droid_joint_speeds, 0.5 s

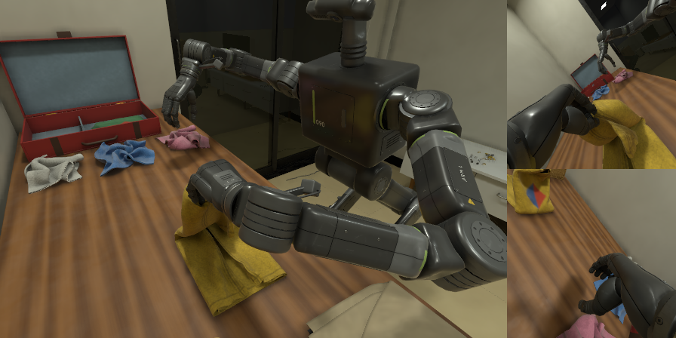R joints 145 87 -117 124 -88 67 -164, 430 -332 152, 0 0 -100, 92 39 0, 60, tips 15 9 125, 21 84 125, 4 84 125, -13 85 122, -27 87 109. L joints 74 43 -50 86 131 -66 -62, 533 95 149, 0 -60 -80, 0 80 -60, 0, tips 15 -36 125, 21 -52 126, 3 -50 126, -13 -47 122, -28 -49 109. Torso joints 169. Base. Camera 713 511 471, -47 -72 -51, -84 55 0

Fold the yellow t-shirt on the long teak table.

[0.00, 0.00, 0.00, 0.00, 0.00, 0.00, 0.00, 0.38, 0.000, 0.000, 0.000, 0.000, 0.000, 0.000, 0.000, 0.000, 0.000, 0.000, 0.000, 0.000, 0.000, 0.000, 0.000, -0.11, 0.06, 0.08, -0.07, 0.08, -0.10, -0.15, 1.00, 0.000, 0.000, 0.000, 0.000, 0.000, 0.000, 0.000, 0.000, 0.000, 0.000, 0.000, 0.000, 0.000, 0.000, 0.000, 0.000, 0.000, 0.000, 0.000]
